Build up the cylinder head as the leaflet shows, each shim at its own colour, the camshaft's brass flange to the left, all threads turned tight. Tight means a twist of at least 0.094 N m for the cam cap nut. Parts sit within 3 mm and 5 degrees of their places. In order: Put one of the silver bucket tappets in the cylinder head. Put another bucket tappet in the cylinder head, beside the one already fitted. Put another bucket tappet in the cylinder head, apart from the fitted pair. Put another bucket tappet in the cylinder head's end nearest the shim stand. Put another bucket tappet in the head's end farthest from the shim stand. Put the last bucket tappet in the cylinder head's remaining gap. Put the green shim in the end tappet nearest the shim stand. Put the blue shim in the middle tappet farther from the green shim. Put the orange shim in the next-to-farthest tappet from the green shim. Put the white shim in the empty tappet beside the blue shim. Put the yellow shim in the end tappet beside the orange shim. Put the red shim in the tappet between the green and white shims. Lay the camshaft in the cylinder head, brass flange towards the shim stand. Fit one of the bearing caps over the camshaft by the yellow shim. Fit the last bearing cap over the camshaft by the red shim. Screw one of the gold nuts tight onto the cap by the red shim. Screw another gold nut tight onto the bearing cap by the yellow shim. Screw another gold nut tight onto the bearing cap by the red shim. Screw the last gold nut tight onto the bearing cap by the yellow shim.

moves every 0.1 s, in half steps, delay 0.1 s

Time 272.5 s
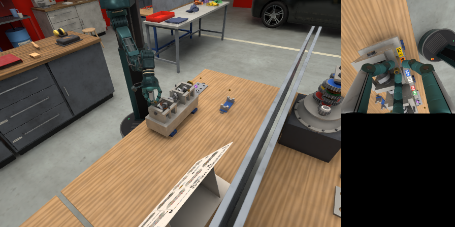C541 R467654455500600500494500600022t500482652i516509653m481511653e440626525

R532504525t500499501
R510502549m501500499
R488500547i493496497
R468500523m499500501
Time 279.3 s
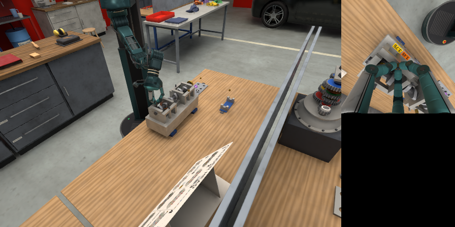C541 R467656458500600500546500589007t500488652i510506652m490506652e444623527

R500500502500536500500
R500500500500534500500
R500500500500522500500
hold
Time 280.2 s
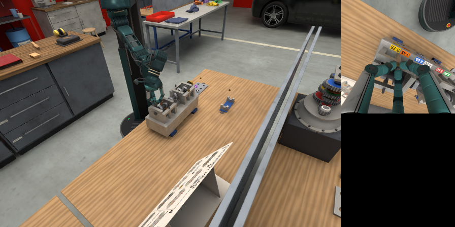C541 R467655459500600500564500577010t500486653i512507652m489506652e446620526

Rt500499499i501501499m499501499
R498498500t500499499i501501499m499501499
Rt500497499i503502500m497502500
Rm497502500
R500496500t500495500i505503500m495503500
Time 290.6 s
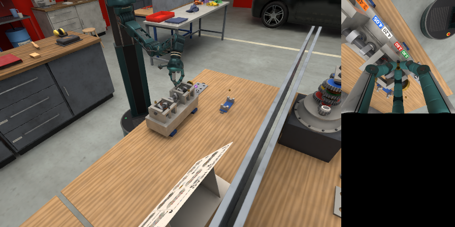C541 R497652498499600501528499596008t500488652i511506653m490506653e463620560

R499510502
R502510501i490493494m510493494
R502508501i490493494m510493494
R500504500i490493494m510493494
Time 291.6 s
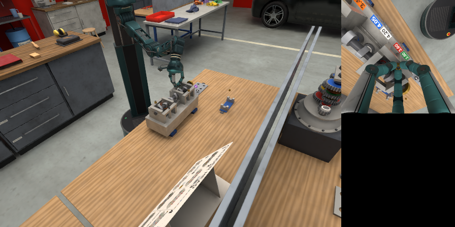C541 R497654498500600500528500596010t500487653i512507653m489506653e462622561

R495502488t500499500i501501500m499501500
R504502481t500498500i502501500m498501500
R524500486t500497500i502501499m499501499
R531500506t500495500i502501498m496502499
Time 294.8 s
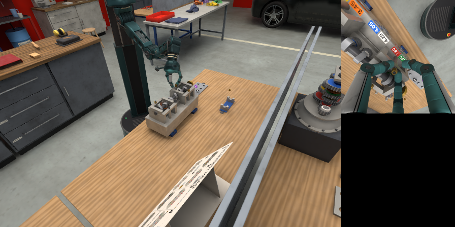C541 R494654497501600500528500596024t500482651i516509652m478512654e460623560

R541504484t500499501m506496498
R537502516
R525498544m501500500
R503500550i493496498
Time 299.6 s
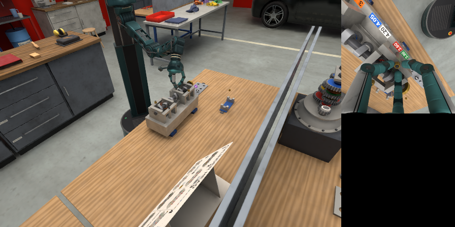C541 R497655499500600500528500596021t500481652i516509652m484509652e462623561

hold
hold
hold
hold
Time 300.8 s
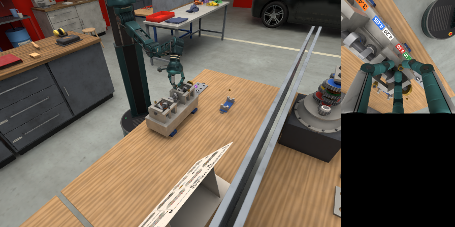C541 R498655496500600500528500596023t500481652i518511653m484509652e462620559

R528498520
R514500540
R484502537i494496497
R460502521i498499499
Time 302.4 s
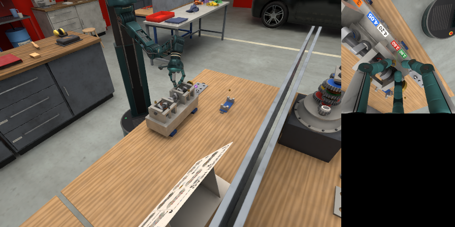C541 R495655501500600500528500596023t500478653i516509652m484509652e460627563

R491498460
R519500458t500501500
R537502473t500499500m507496497
R541502501
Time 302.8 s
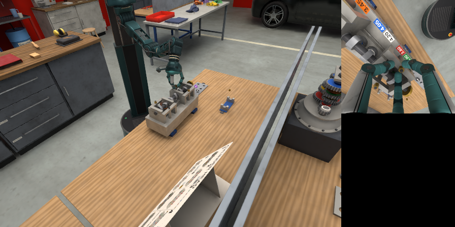C541 R498655494499600500528500596024t500481652i520511653m483510652e462619559

R529498533m501499500
R516498553i494497499
R491500543i493496498
R465502521i498499499
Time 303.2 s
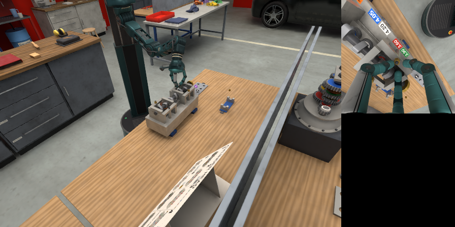C541 R499654502501600498528501596025t500475654i516509652m484509653e463624563

R452506495t500505499
R458508473t500508498
R492498458
R519498458t500501500
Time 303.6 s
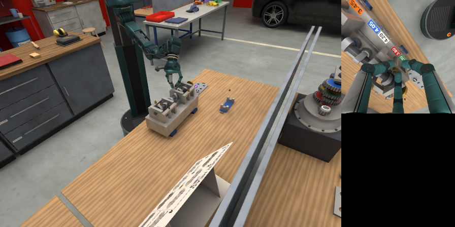C541 R494655498501600500528500596025t500482652i516509652m478513655e460624560

R535502476t500499500m507496497
R536502502
R517498526i499500500m501499499
R504498537
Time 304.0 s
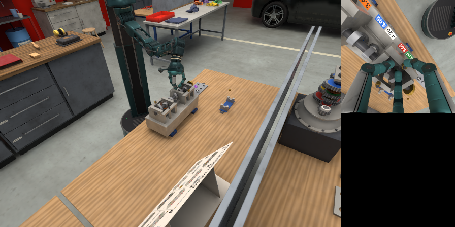C541 R498655498500600500528500596023t500481652i519511653m484509652e463620560

R495502520i495497499
R489502499500494500500i498499500
R489502491502464501500
R493500496502430501500
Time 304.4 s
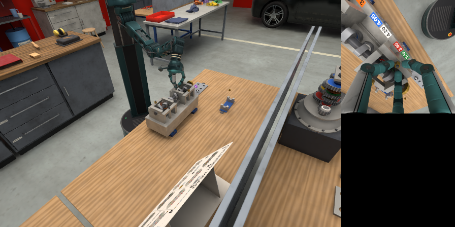C541 R497655499500600500517500599021t500481652i516509653m484509652e461625561

R497498501500414500500
R502498501498420499500
R503500499498450499500
hold
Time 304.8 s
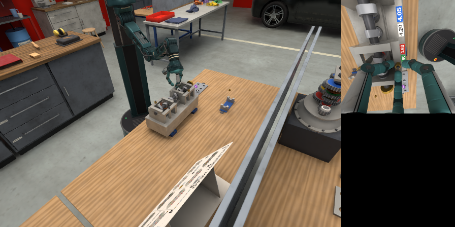C541 R497655498500600499464500593021t500481652i516509653m484509652e456629561

hold
R499500502500500500500
hold
Rt500503500i497498500m501499501
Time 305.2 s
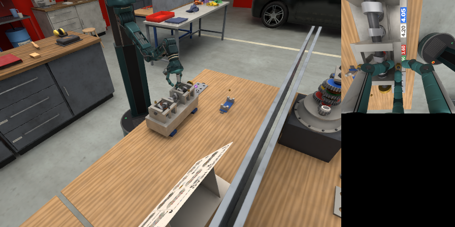C541 R497655499500600499463501593021t500481652i516509653m484509652e456630561

R500502500500510500500t500505500i495497500m503498501
R498504499500516500500t500505500m504498500
R498502499500512500500t500505500i495497500m505497500
R500502500t500505500i495497500m505497500
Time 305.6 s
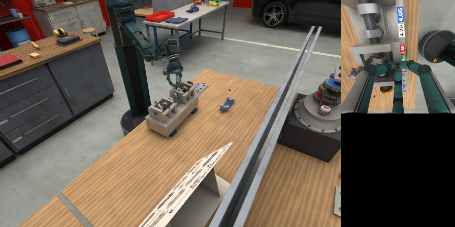C541 R497655498500600500471500596012t500486653i512507653m487507653e456630561

Rt500500499i499500500m502499500
Rt500509495i487493492m512493493
Rt500519489i476486482m523487483
R500502500500504500500t500525484i469482474m530483475
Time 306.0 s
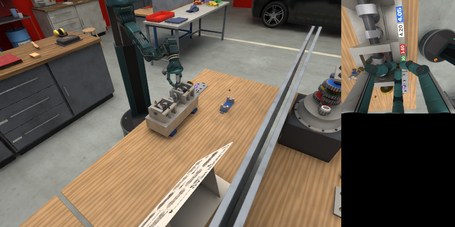C541 R497655499500600500471500596007t500488652i510506652m490506652e456630561

R500500500500522500500t500524485
R500500500500540500500i471483476
R500498500500548500500m528484477
R500498500500548500500
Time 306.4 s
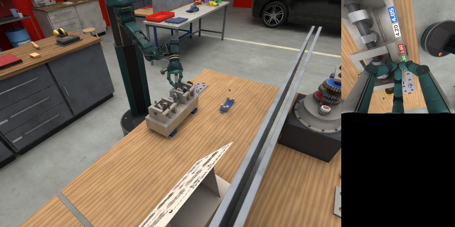C541 R497656499500600500495500600006t500488652i510506652m490506652e458628561

R500498500500542500500
R500498500500538500500
R500498500500536500500
R500498500500536500500
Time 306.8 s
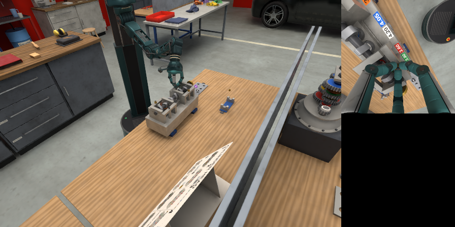C541 R497656499500600500528500596007t500488652i510506652m490506652e461624561

R500498500500534500500
R500498500500534500500
R500498500500536500500
R500498500500534500500
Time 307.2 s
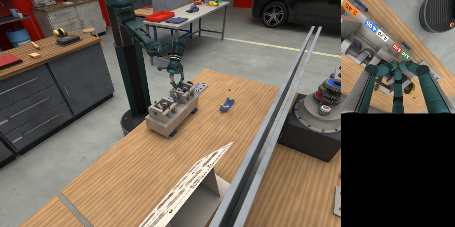C541 R497655499500600500551500586007t500488652i510506652m490506652e464619560

R500498500500522500500
hold
hold
hold
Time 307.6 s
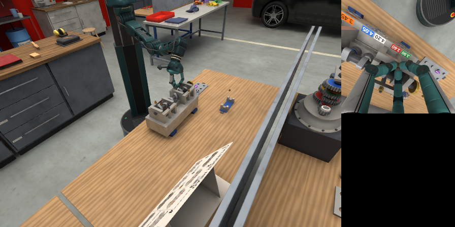C541 R497655498500600500556500583007t500488652i510506652m490506652e464617560

hold
hold
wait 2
R500494500t500512494i484490490m516491490
Rt500499500i499500500m501500500
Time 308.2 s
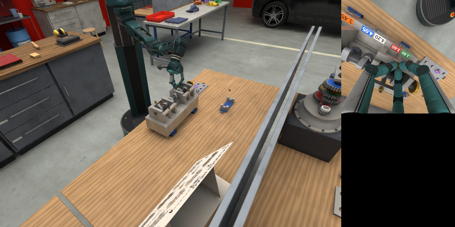C541 R497655498500600500556500583008t500488652i510506653m489506652e464617560

R500494500i501500500m499500500
Rt500499499i501500499m499501499
Rt500499499i501500499m499501499
Rt500498500i501501499m498501500
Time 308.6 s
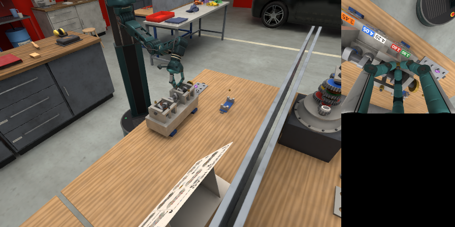C541 R497654498500600500557500582012t500486651i512507652m488507652e465617560

Rt500495501i504503500m496502501
Rt500496501m497502500
hold
R499502502
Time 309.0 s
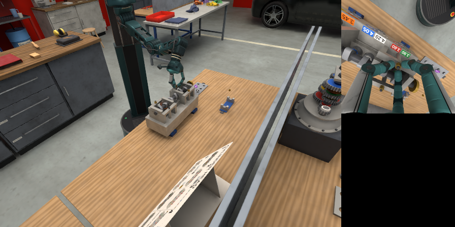C541 R497655498500600500557500582020t500482652i516509652m484509652e465617560

hold
hold
hold
R500496500t500494500i505503500m495503500
R500488500
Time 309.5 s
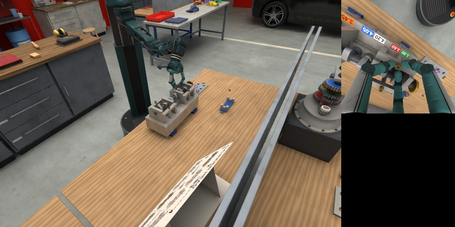C541 R497655499500600500557500582023t500480652i517510652m483510652e465617560

R500478500500496500500i504502500
R500468500500490500500
R500462500500480500500
R502460501500472500500
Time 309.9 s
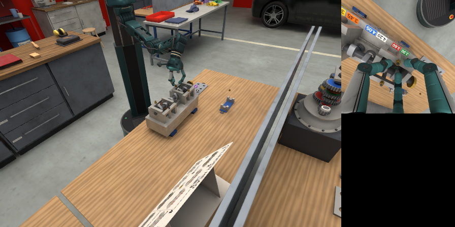C541 R497648499500600500550500587032t500476652i521512653m479512652e465615559

R507466504500472500500
R511472504500476500500
R508484502500486500500
hold
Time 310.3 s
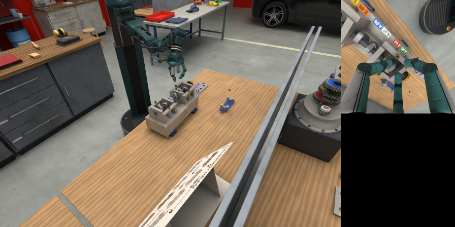C541 R499642499500600500535500594032t500475652i521512653m479512652e465615559

hold
hold
B502500503
B508500512
B516500525
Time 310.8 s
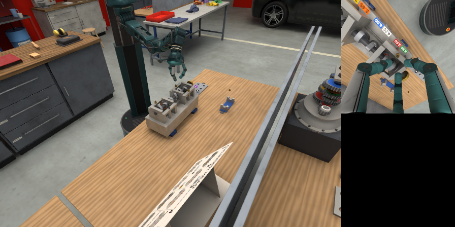C541 R501642500500600500533500594032t500475652i521512653m479512652e467615559

R504502498 B523501539
R507504497 B530501550
B537502559
B541502566
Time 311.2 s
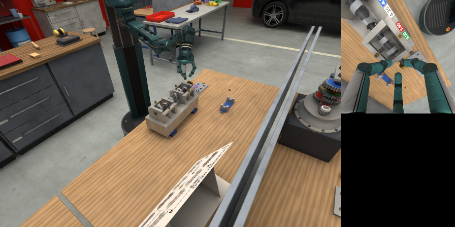C541 R521642503500600500522500598032t500475652i521512653m479512652e482615557

R503500500 B544503572
B546503574
R503500503 B546503575
B544503572
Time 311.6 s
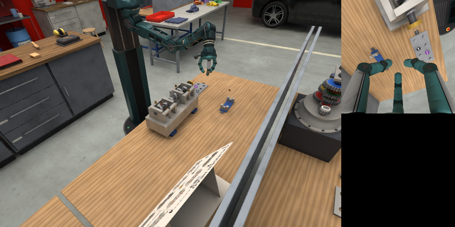C541 R556642514500600500500500600032t500475652i521512653m479512652e507615559

B541503568
B537502560
R498498501 B531502550
R497498499 B525501540
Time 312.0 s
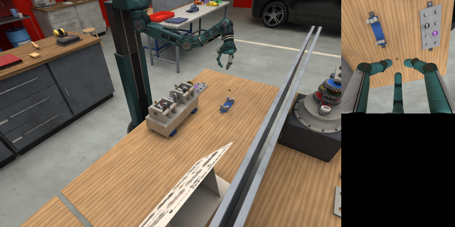C541 R585643531500600500480500598032t500475652i521512653m479512652e527615565

B517501528
R495498498 B509501515
R495496498
hold
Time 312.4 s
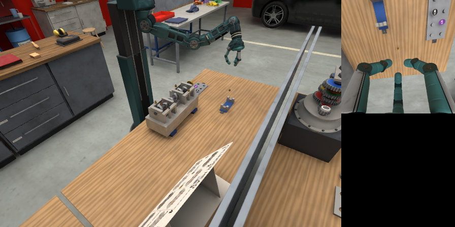C541 R595643538500600500473500596032t500475652i521512653m479512652e532615567

hold
hold
hold
R505516502500492500500 B500500500
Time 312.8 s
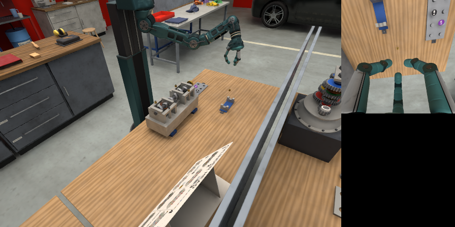C541 R594642538500600500473500596032t500475652i521512653m479512652e532615567

R507532506500484500500
R506550508500478500500
R509564509500472500500
R507578506500466500500
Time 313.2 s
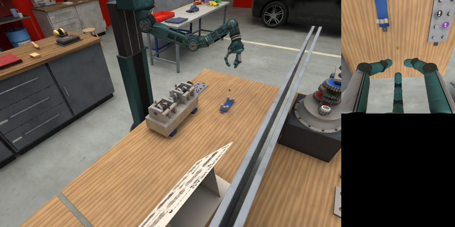C541 R596650539500600500461500592032t500475652i521512653m479512652e530621568

R506584504500462500500
R503586501500462500500
R500586500499464498500
R500586500499464498500
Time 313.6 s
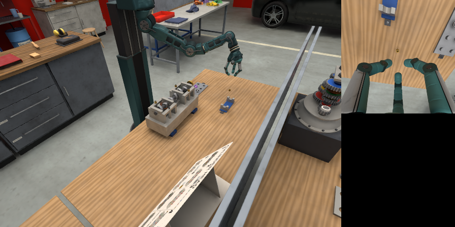C541 R597671540499600500435500576032t500475652i521512653m479512652e524631567

R501584502502462499500
R501576502502466499500
R500568500499472498500
R500552500499482498500
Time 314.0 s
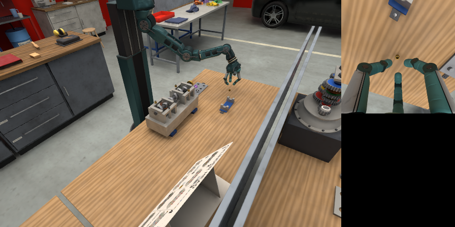C541 R597688540500600500418500557032t500475652i521512653m479512652e519637566

R500540500500492500500
R500520500
R500506500
hold
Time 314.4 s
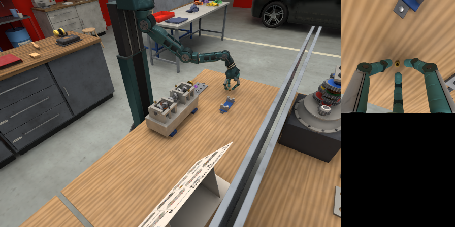C541 R597693540500600500416500554032t500475652i521512653m479512652e518638566

hold
hold
hold
R500498500
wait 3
R503510501500496500500t500505500i496497500m503498500
R503520501500494500500
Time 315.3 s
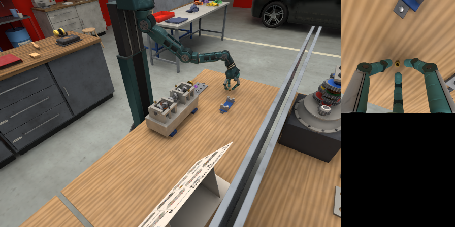C541 R597694540500600500415500553031t500477652i520512653m480512652e519638566

R501518502t500505500i495497500m503498500
R500512500502498499500t500505500i495497500m504498500
R500508500t500505500i495497500
Rt500505500i495497500m504498500
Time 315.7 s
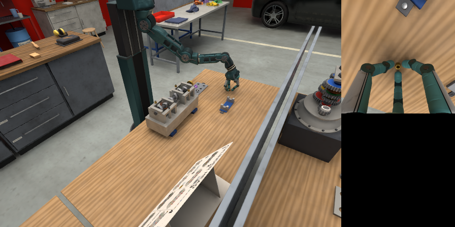C541 R597697540500600500414500551019t500483652i515509653m483510652e519638566

Rt500505500i495497500m504498500
Rt500505500i495497500m504498500
Rt500505500i495497500m504498500
Rt500502499i497498498m502499499
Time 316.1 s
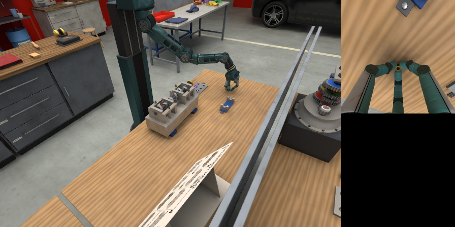C541 R597697540500600500414500551011t500488653i511506653m486508653e519638566

Rt500505497i493496495m507496496
Rt500508495i489494493m511494494
Ri489494493m511494494
R499498498
